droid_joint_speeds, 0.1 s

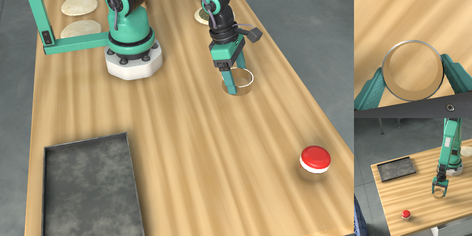R joints -47 8 143 10 -7, 227 246 941, 22 24 -95, 81 -59 4, 79. Camera 959 -53 1595, -69 13 -71, 22 98 -4

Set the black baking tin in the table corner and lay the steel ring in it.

[0.15, -0.08, 0.03, 0.05, -0.02, 0.37]
